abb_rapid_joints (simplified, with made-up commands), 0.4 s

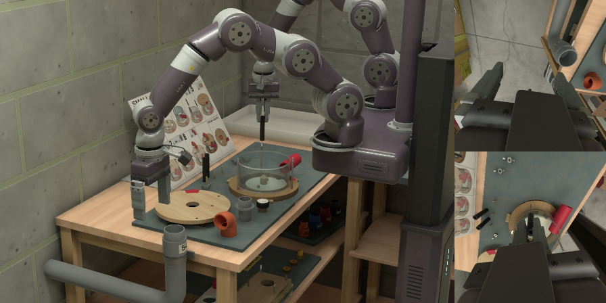R joints -6 20 23 105 -12 29 76, 432 -172 212, 6 -9 -99, -87 -50 0, 13. L joints 43 44 9 86 0 40 -43, 398 504 179, 0 0 -100, 0 -100 0, 94. Torso joints 803. Base. Camera -494 1801 876, 44 -83 -34, -88 -47 0
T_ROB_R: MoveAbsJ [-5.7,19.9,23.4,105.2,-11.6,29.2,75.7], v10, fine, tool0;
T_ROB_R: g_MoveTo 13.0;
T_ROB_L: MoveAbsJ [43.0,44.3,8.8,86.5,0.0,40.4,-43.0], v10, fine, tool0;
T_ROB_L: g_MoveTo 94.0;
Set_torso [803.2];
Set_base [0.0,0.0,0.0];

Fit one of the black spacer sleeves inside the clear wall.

T_ROB_R: MoveAbsJ [-5.8,20.9,24.2,104.9,-12.2,27.7,76.4], v30, fine, tool0;
T_ROB_R: g_MoveTo 0.3;
Set_base [-0.1,0.1,0.0];
